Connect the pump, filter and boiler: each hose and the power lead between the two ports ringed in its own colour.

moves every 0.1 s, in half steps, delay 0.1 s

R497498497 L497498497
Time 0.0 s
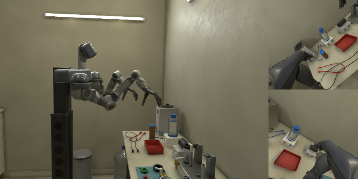C506 R532566640500600500600500497096t515488623i521606624m504606625r487607622l472604602e454568657 L492570722500600500400500503096t515512623i521394624m504394625r487393622l472396602e436574768

B503497500
B510491500
B521482500
R505504491 B531474500
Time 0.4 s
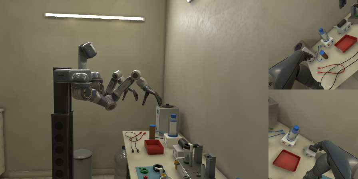C506 R535565637500600499600500497096t515488623i521606624m504606625r487607622l472604602e458567653 L495570719501600499400501502096t515512623i521394624m504394625r487393622l472396602e440574764

B538467500
B543463500
B546460499
B546460499
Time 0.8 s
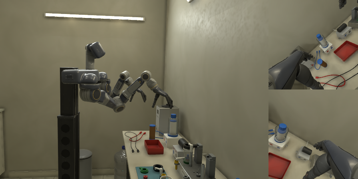C506 R555566620500600500600500497096t515488623i521606624m504606625r487607622l472604602e477568637 L515570701500600500400500503096t515512623i521394624m504394625r487393622l472396602e459574748

B543462500
B538467500
B532473500
B524480500
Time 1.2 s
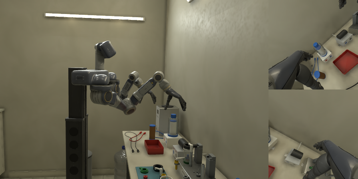C506 R571566604500600500600500497096t515488623i521606624m504606625r487607622l472604602e493568622 L532570686500600500400500503096t515512623i521394624m504394625r487393622l472396602e475574732

B514488500
hold
hold
hold
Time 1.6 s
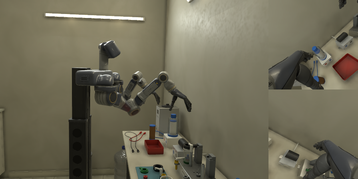C506 R575566601500600500600500497096t515488623i521606624m504606625r487607622l472604602e497568618 L535570683500600500400500503096t515512623i521394624m504394625r487393622l472396602e478574729

hold
hold
hold
hold
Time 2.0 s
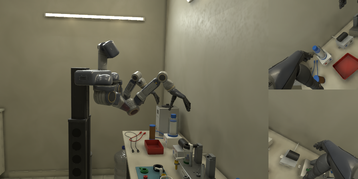C506 R575566601500600500600500497096t515488623i521606624m504606625r487607622l472604602e497568618 L535570683500600500400500503096t515512623i521394624m504394625r487393622l472396602e479574729

hold
hold
hold
hold
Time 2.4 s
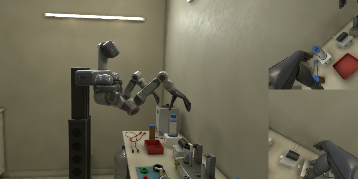C506 R574566602500600500600500497096t515488623i521606624m504606625r487607622l472604602e496568618 L534570683500600500400500503096t515512623i521394624m504394625r487393622l472396602e478574729

Ri501500500r500495501
Rm501500500r500472499l501485506
Ri502500500m502500500r501440477l505454502
Rr502440452l507436478
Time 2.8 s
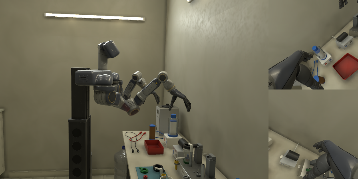C506 R574566601500600500600500497096t515488623i522605624m505606625r486576620l473587609e497568618 L535570683500600500400500503096t515512623i521394624m504394625r487393622l472396602e478574729

Rr504464447l506451454
hold
Rr500500487l501499476
Rl500501492
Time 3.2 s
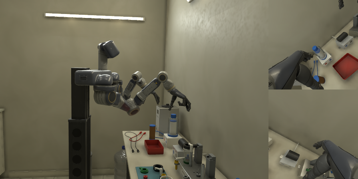C506 R574566601500600500600500497096t515488623i523606624m506606625r490540567l479538563e497568618 L534570683500600500400500503096t515512623i521394624m504394625r487393622l472396602e478574729

R493504502t500506501i501490501m500493500r500500499l500501496
R483518517t500512501i501485501m500488500
R470534532500498500500i500486501m500488500
R457548547500496500500t500513500i500489500m500488500
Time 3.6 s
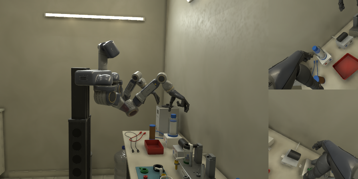C506 R572569604500600500600500497085t515496624i524594626m506598625r490540566l478539559e494569619 L535570683500600500400500503096t515512623i521394624m504394625r487393622l472396602e478574729

R449560559500496500500t500513500i500488500m500488500
R443568567500496500500t500514500i500489500m500488500
R440572570500496500500t500513500i500489500m501488500
R439572571500496500500t500511500i500488500m501488500e419552483
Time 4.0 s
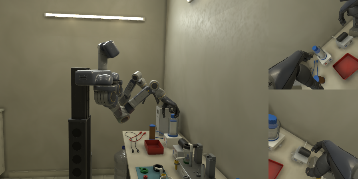C506 R559585620500600499600500501052t515513624i524579626m506582625r490540566l478539559e476585617 L534570683500600500400500503096t515512623i521394624m504394625r487393622l472396602e479574729

R439572571502494501500t500510500i500488500m500488500e423546479
R439572571t500509500i500494500m500488500e431544473
R439572571500496500500t500508500i500495500m500495500e441542468
R439572571500494500500t500503500m500495500e446536467
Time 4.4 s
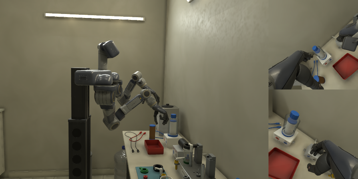C506 R546601636500600499600500505029t515524624i524568626m506568625r490540566l478539559e460595611 L534570683500600500400500503096t515512623i521394624m504394625r487393622l472396602e479574729

R440574573t500503500m500498500e456530465
R440574573501496498500t501506499i499495499m500495499r500500499e476534458
R443572567501494498500t500501500i500500499m500499500e496536452
R452570556t500501500i500501500e508530460
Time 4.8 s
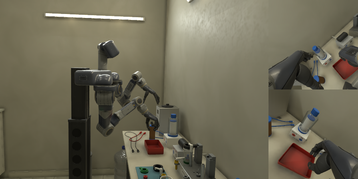C506 R534616650501600499600499508021t515528624i523564625m506565625r490540566l478539559e454600605 L534570683500600500400500503096t515512623i521394624m504394625r487393622l472396602e479574729

R462562544502498501500e510520469
R472554529502498501500m500501500e505514478
R482544518
R489530509
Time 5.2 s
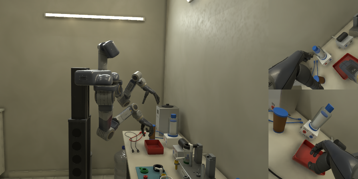C506 R526630659500600500600500510023t515528624i524566626m506566625r490540566l478539559e456606597 L535570683500600500400500503096t515512623i521394624m504394625r487393622l472396602e479574729

R496518502
R498508499
hold
hold
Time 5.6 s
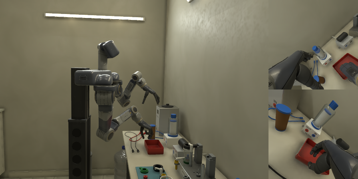C506 R526633660500600500600500510024t515528624i524566626m506566625r490540566l478539559e456606596 L534570683500600500400500503096t515512623i521394624m504394625r487393622l472396602e479574729

hold
hold
R497496497
hold
R497498497
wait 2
R498508499
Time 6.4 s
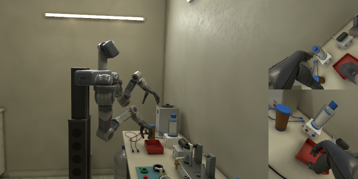C506 R526633659500600500600500510024t515528624i524566626m506566625r490540566l478539559e456606596 L534570683500600500400500503096t515512623i521394624m504394625r487393622l472396602e479574729

R498520499e506506490
R498530499r500500501e513510482
R500534497
R498532499500498500500
